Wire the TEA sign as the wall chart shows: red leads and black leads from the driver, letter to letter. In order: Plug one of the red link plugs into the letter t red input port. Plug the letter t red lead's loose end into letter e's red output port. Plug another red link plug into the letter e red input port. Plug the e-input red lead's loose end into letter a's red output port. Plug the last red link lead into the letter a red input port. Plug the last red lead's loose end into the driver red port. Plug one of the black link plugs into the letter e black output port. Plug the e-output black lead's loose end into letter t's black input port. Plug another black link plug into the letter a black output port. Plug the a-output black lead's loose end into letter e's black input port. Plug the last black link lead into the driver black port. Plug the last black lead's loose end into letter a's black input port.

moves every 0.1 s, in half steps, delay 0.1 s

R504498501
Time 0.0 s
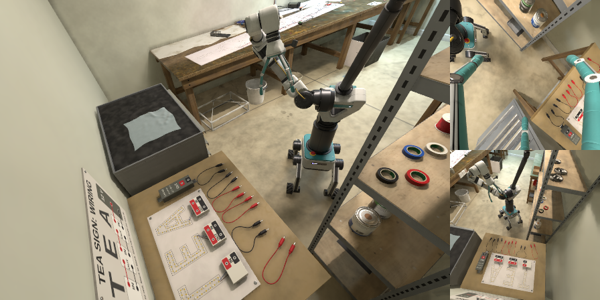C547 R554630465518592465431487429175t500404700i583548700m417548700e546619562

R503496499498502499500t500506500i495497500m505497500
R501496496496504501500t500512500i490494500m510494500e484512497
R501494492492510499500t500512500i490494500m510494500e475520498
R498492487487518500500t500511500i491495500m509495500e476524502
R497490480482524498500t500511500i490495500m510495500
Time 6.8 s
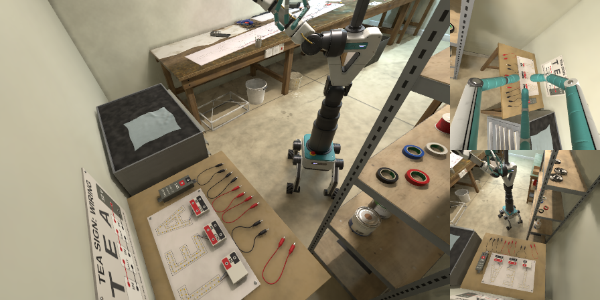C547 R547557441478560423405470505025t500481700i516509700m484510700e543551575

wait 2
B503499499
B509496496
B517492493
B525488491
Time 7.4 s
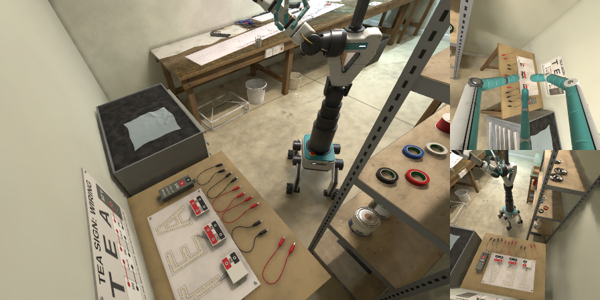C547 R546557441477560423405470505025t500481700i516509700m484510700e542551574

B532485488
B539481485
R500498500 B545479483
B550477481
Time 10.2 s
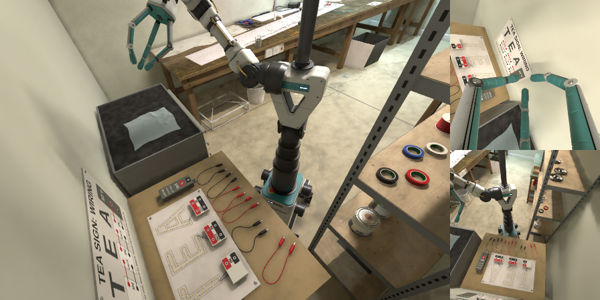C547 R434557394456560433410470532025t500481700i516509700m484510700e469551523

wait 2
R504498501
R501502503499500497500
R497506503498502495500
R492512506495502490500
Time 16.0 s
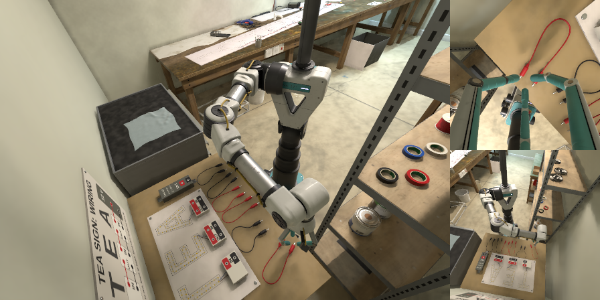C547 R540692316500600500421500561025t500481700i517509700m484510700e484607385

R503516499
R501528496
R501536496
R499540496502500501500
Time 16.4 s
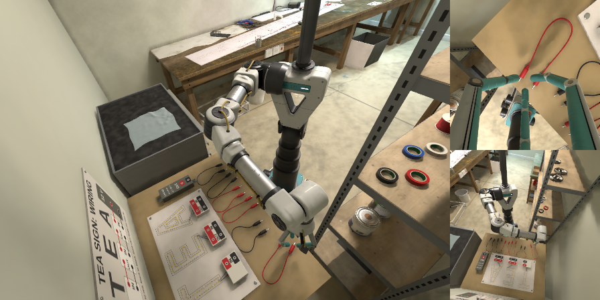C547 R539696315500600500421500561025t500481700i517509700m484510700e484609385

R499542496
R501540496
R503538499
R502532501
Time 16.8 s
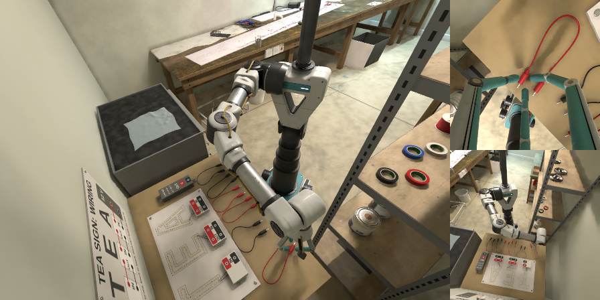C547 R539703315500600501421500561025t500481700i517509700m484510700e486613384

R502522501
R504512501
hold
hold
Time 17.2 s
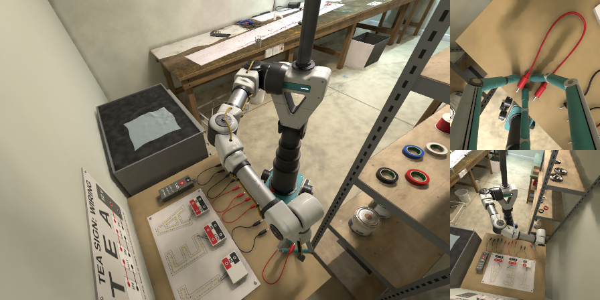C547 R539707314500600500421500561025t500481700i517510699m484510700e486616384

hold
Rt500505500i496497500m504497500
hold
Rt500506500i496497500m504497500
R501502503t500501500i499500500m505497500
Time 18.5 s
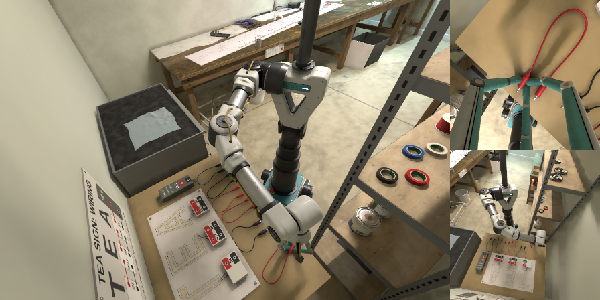C547 R539707315503600504424500564008t500486699i505507697m495506697e487617384

R496502499523526478500
R496502499523526478500
R497504501523528476500
R497504501521528476500
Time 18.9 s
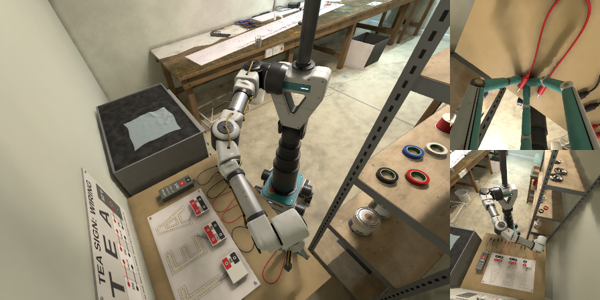C547 R539707315518597516434500575008t500486699i505507697m495507697e488623384

R497504501520528475500
R495504502520526475500
R497506503518526473500
R497506503516526472500
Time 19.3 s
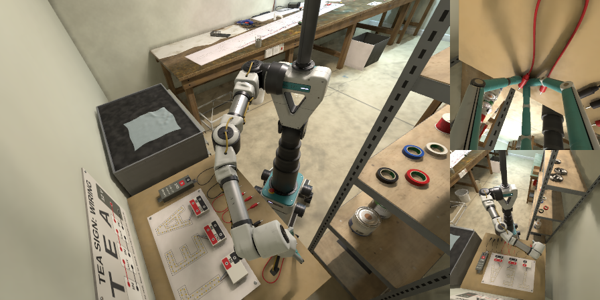C547 R540707315536591522447500585007t500486699i505507697m495507697e489629384

R497506503516528472500
R496506505515528471500
R496506505511522476500
R499504504
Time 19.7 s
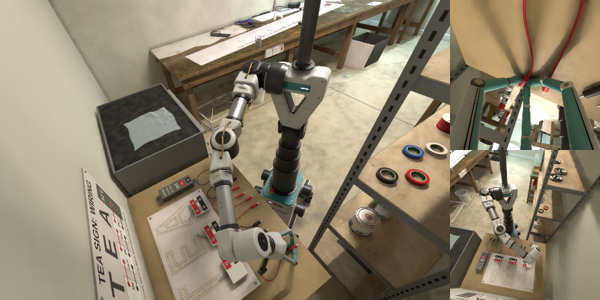C547 R540707315554581523462500592007t500486699i504507697m495506697e487636387

R501502503504506495500
R503502503503502499500
hold
hold
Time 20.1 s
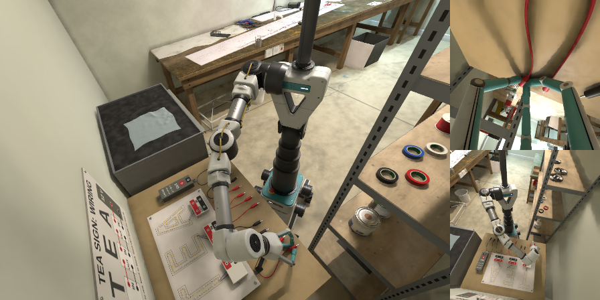C547 R540707315559578522465500594007t500486699i504506696m495506697e485638388

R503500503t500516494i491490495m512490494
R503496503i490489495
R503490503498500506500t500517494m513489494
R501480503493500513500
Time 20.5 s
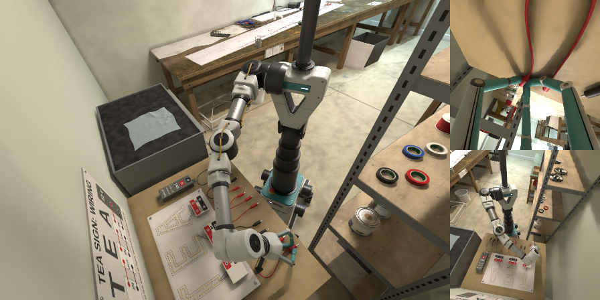C547 R540707315559578522465499594007t500486698i504507697m496506697e485638388

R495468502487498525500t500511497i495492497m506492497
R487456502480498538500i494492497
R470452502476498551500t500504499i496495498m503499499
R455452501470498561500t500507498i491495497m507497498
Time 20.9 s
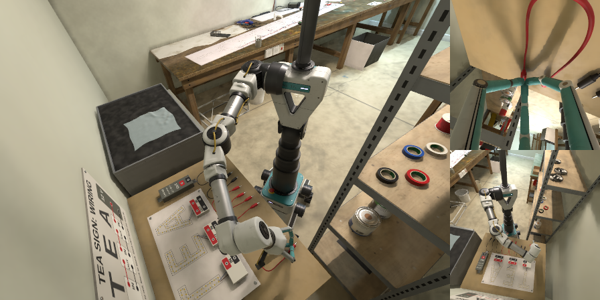C547 R537702315545588516464501593000t500493697i505503697m497501696e480632389

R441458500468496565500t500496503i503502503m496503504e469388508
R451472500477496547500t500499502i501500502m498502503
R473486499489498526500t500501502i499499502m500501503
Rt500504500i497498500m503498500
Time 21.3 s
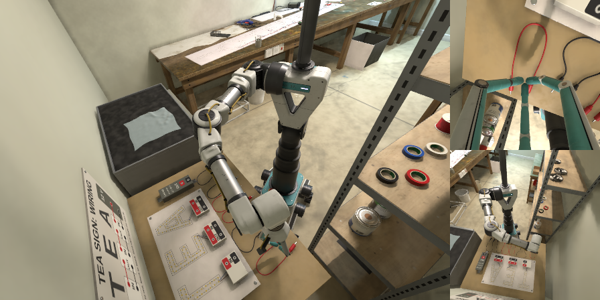C547 R526697314513599501462504592003t500491699i507504699m494503699e473614390

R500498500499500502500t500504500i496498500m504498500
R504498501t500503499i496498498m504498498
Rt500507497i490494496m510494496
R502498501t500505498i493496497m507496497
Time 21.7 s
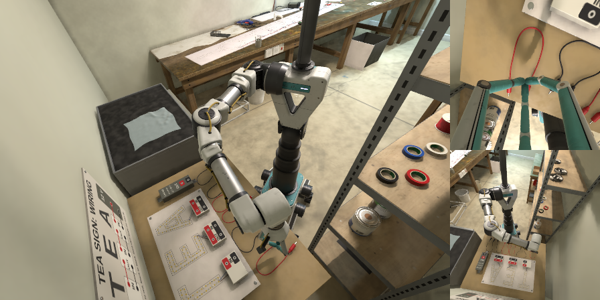C547 R525697314511599500462504592000t500494700i505503700m495503700e473613391

Rt500502499i496497498m505497498
Rt500497500i501501499m499501499
Rt500493500i506504500m494504500
Rt500493500i507504500m493505500
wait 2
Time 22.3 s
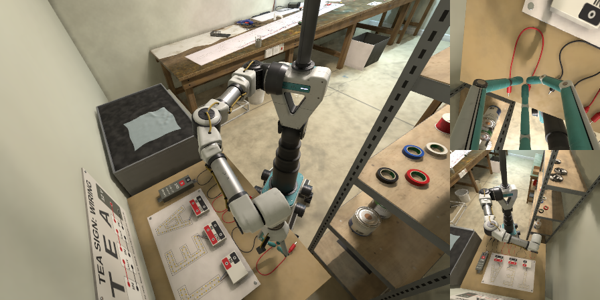C547 R525697314512599500462504592010t500488699i510506699m491506700e473613391

Rm499500500
Rt500498500i501501500m498500500
Rt500496500i504502500m496502500
R504496501t500499500i501501500m499501500
R504492501t500495500i505503500m495503500
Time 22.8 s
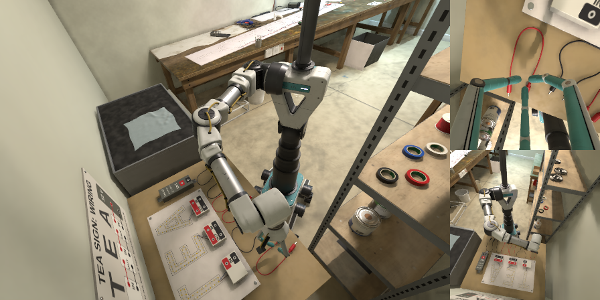C547 R525697314512599500462504592019t500484699i514508699m486508700e473613391

R504488501t500498500i501501500m499501500
R506490502499498502500t500496500i503502500m497502500
R510494501499494502500t500499500i501500500m499500500
R522502504499486504500
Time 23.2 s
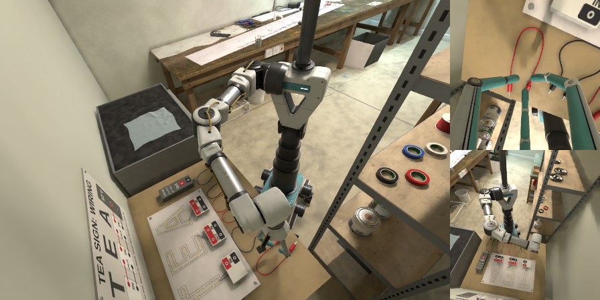C547 R526695314511599500462504592026t500480699i517510699m483510700e473612391

R535506504499478508500i499500500m501499500
R545508505499470510500t500503500i496498499m505497499
R555510507498466512500t500500501i499500500m501500500
R555510507496464511500t500501500
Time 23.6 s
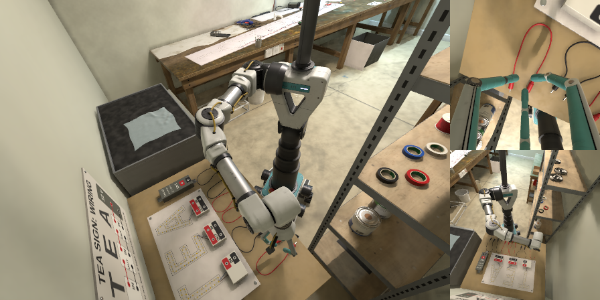C547 R530697314508600501451503587025t500480699i516510699m484509700e477612388

R552510508497466509500
R540508506497472508500
R528506504498480506500
R516502502
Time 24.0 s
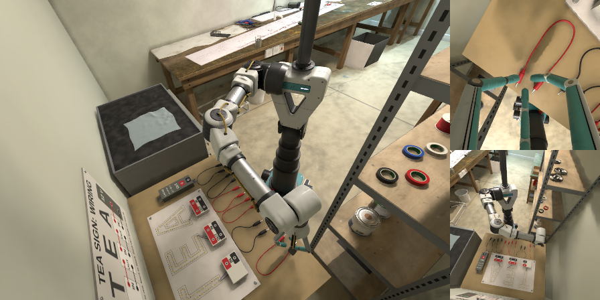C547 R538699315502600500434501575025t500481699i516510699m484510700e483611385

R510500501499496502500
R504498501
hold
hold
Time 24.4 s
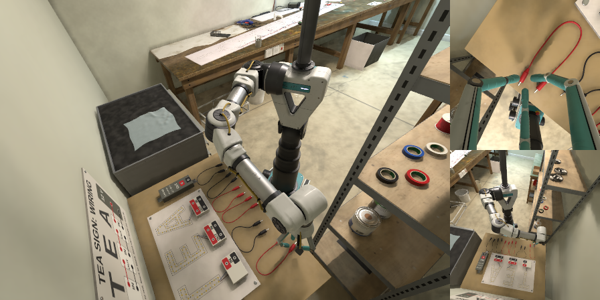C547 R540699315500600500431500572025t500481699i516510699m484510700e485611384

R502506501
R504516501
R504528501500498500500
R502536501
R501534503
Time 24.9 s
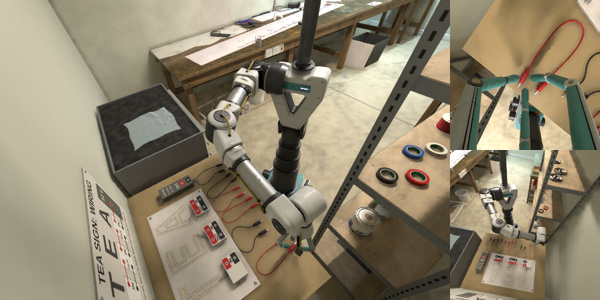C547 R540702315500600500431500572025t500481699i516510699m484510700e485612384

R501528503500498500500
R504516501
hold
hold
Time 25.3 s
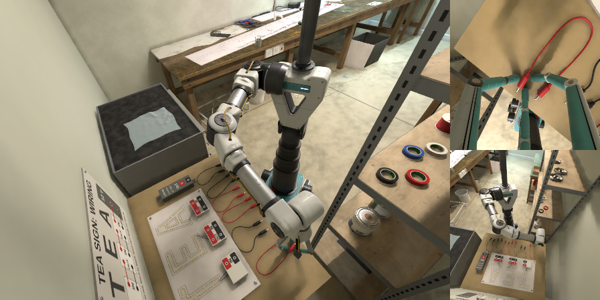C547 R540707316500600500430500571025t500481699i516510699m484510699e486615384

R502502501m499500500
Rt500504500i496497500m504497500
hold
Rt500504500
Rt500499500i496498500m504497500
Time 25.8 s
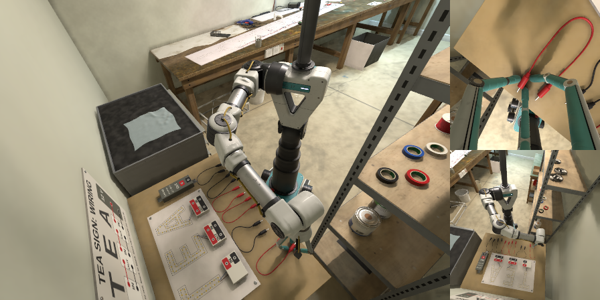C547 R540707316500600500430500571020t500484699i514508699m486509699e486616384

Rt500501500i499500500m500499500
Rt500506498i494496498m506496498
Rt500512496i490493496m510494496
Rt500513495i486490494m514491494
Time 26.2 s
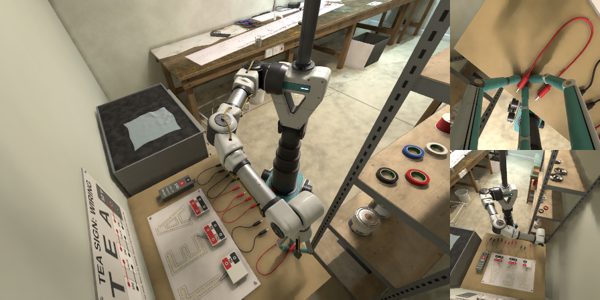C547 R540707315500600500430500571017t500484699i513508699m488507699e486616384

R502500501506504496500t500513496i490491496m510491496
R500500500513512488500i490492496m509491496
R496500499520518480500
R496502499524522475500
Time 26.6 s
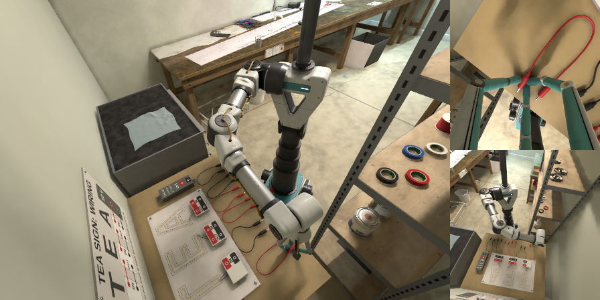C547 R540707315503600503432500573008t500486699i506507697m495507697e486617384

R494502498525524471500
R496504499523524470500
R496504499522524469500
R496504501520524469500
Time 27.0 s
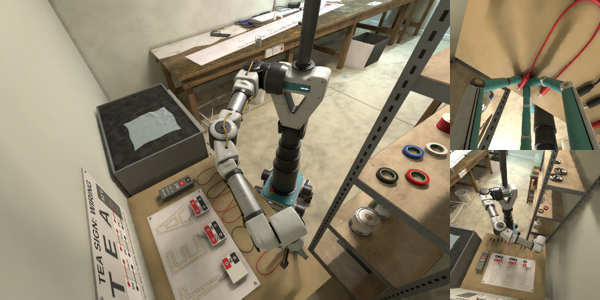C547 R540707316521597515442500582008t500486699i505507697m495507697e486624385

R496506501520524469500
R496506501518524468500
R495508502518522466500
R495508502517524466500
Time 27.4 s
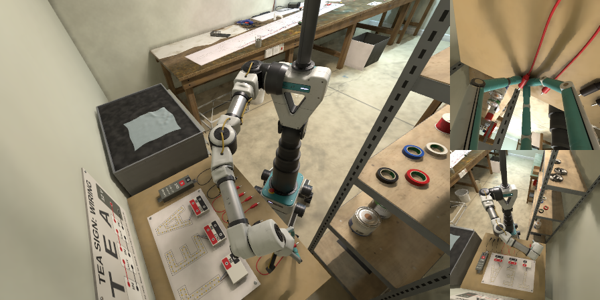C547 R540707316541589521454500589007t500486699i505507697m495507697e485632386

R497508503514520473500
R499504504508512484500
Ri495492497
hold
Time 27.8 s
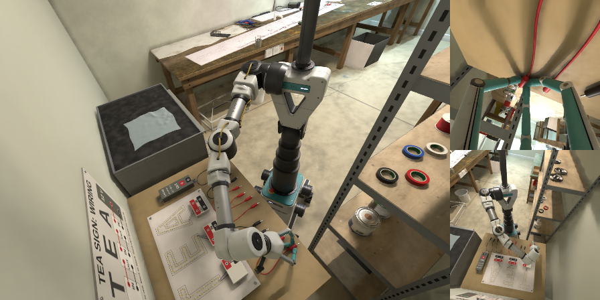C547 R540707316558578522465500594007t500486699i504506697m495506697e484638388

hold
R503500503t500516494i491490495m512490494
R503496503t500517494i490490495
R503490503498500506500m512489493
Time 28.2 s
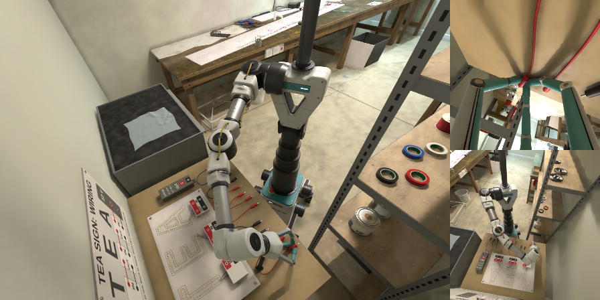C547 R540707316559578522465500594007t500486699i504506697m495506697e484639388

R501482503493500513500i490489495
R495468502487500525500
R485456501480498538500
R470450500476496551500
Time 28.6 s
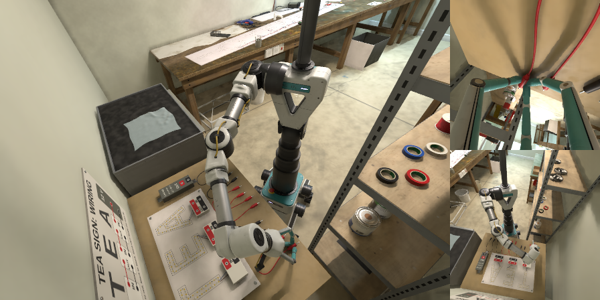C547 R540705316553582519465500594007t500486699i505506697m496506697e481635389

R453452500470496561500
R437458499468496567500
R425464496464496570500
R418470496464498570500
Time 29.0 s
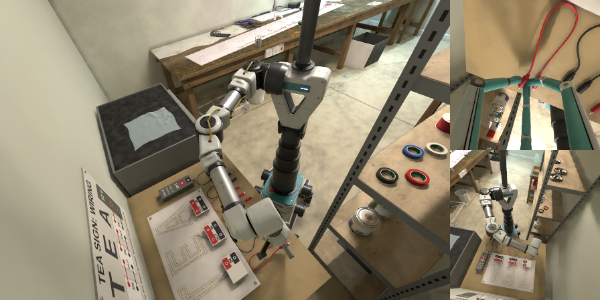C547 R530698315522597505463504593006t500486699i505506697m496506697e473618390

R417474496466496573500
R417474496466496573500
R417476496466496573500e534418495
R417480496466496571500e541426491
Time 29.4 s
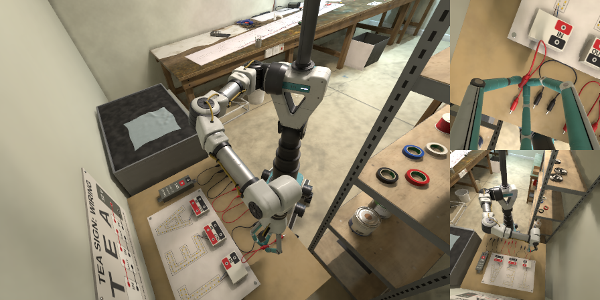C547 R512694313480597485459506591006t500486699i505506697m496506697e473601391

R415484493467498569500e552448485
R419488488468498565500
R422494481470498561500
R430500475474498554500
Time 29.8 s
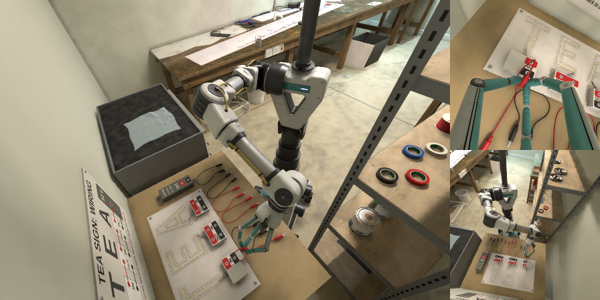C547 R495690311444575466455506589006t500486699i505506697m496506697e481591390

R440506472478498545500i490488494m511489494
R454512475483498534500e515550482
R467514480487498525500
R481512489
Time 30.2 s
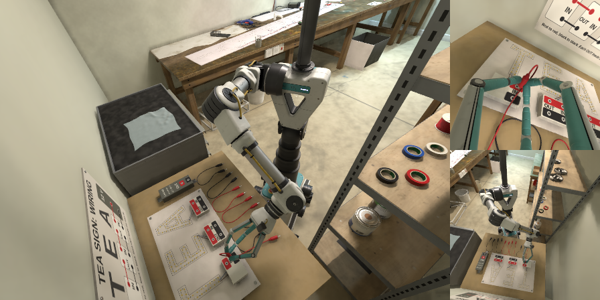C547 R482689305426551457452504588006t500486699i505506697m496506697e488593386

R491510497497500509500
R499504497499500504500
R502502501
hold
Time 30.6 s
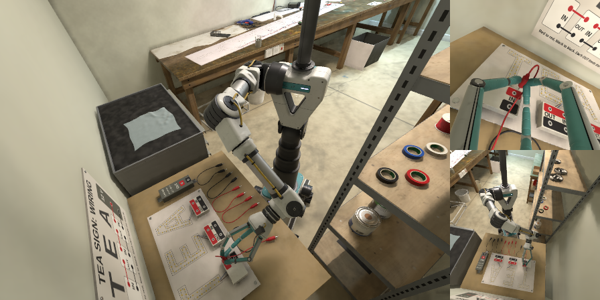C547 R479691304423545455451504587006t500486699i505506697m496506697e489598384

hold
hold
Rm510489495
R504500501
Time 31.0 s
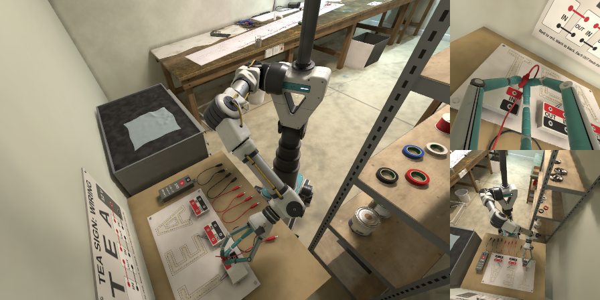C547 R479691304423545455451504587006t500486699i505506697m496506697e489598384

R504504501
R504508499498500499500
R504512499
R504510499
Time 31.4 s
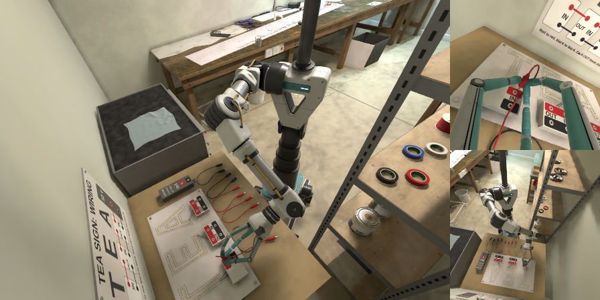C547 R479692304423545455451504587006t500486699i505506697m496506697e489599384

R504508499498500499500
R504510501
R504514501
R504516501
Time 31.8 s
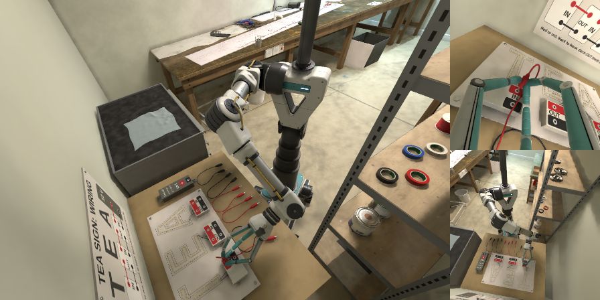C547 R479694303423545454452505587006t500486699i505506697m496506697e489601384

R502514501
R502508501
hold
hold
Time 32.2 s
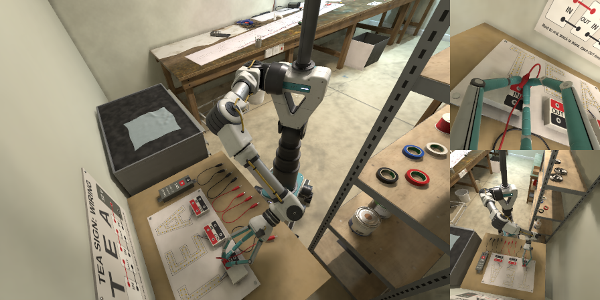C547 R479697303423544454452505587006t500486699i505506697m496506697e490603383

R504500501506500489500
R503500503511500481500
R501502503515500476500t500517494i489487494m508488495
R502504501515498476500
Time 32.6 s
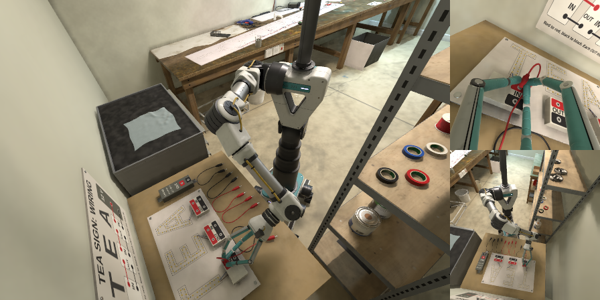C547 R479697304425549456452506588006t500486699i505506697m496506697e487602384

R502508501510498483500i489488494m511489494
R502508501
hold
Rt500513496i491491496m508492496
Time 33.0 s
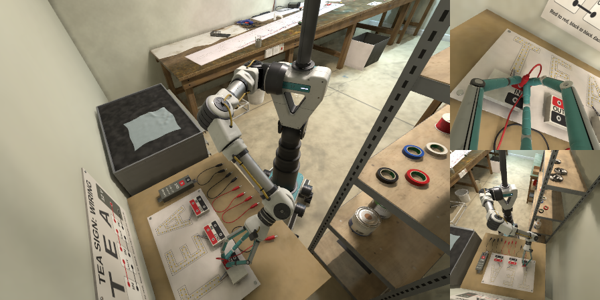C547 R479698304431559458452506587006t500486699i506506697m497506697e482600387

Rt500504499i497497499m502497499
R503502503t500499500i499500500m499500500
R503494503t500499500i500501500m498501500
R502486501503500499500t500498499i500501499m497501500
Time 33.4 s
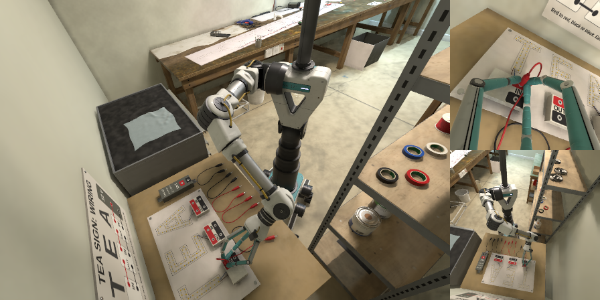C547 R480699304432560458452506587008t500485699i508506698m497506697e482600387

R500482500508500490500t500498500i501501500m497501500
R497480497514498478500t500495500i506502500m494503501
R493478495524498462500i508502502m491503502
R490476492531496449500t500498501i507502502m491502502
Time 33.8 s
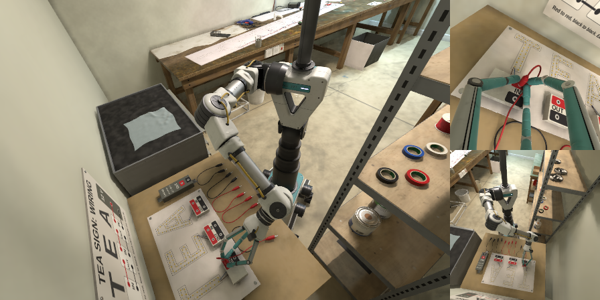C547 R480697304435565461452505588015t500481699i509508698m493508697e479599389

R490474488534494440500i505501501m493501501
R488474485536494436500
R486474485536494436500i502500500
R486478486535494438500
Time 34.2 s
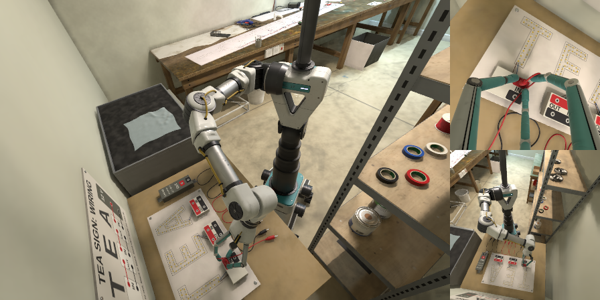C547 R479695303461589475451503587027t500479700i517510699m483510699e467600395

R487482489530494447500
R492488493524494457500t500503500i498499501m501499501
R498492495513496475500t500509500i494496501m506496501
Rt500511500i491495500m509494500
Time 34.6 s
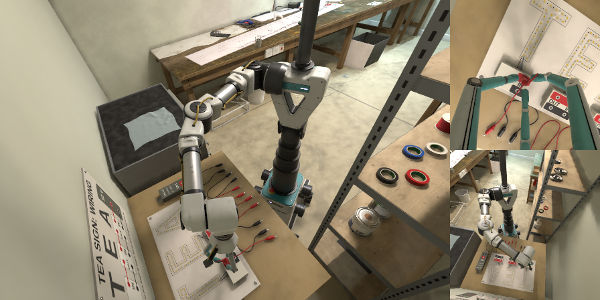C547 R479693302494600492450503586027t500480700i517510699m483510699e467609395

Rt500505498i494497498m506496498
Rt500502500i498499500m502499500
Rt500502500i498499500m502499500
Rt500509498i491495497m509495497
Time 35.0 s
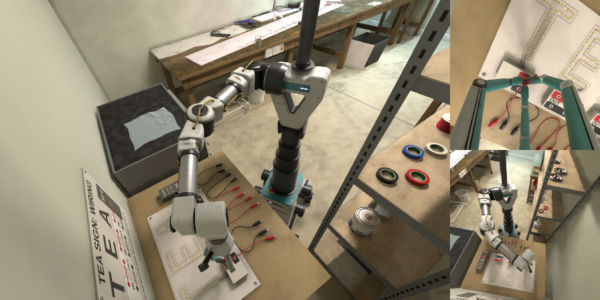C547 R479692302499600495449504586009t500489699i509505699m490506699e468611394

Rt500514495i483490493m517490493
Rt500511496i487492494m514492494
Ri488493495
Rt500509497
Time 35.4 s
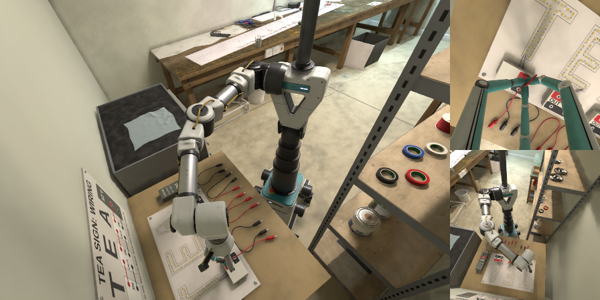C547 R479692302499600495449504586003t500493698i506504698m492505699e468611394

Ri489494495m512493495
Rt500508497
Ri490494496
hold
R505500504
R507506505
R505512504
R505518504i489494495
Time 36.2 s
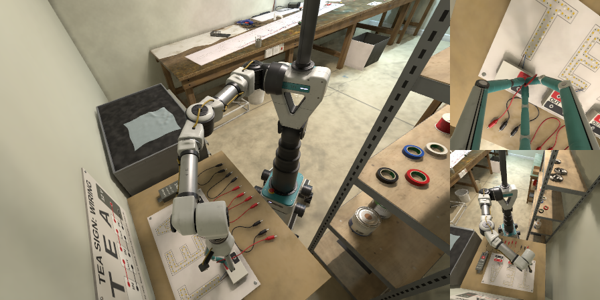C547 R479692302499600495449504586003t500493698i506504699m492505699e467611394

R503524503t500511496i486492494m514491494
R501528503t500514495i483491493m518489493
Rt500517493i479489490m522487490
R502522501t500518492i477488489m523486489
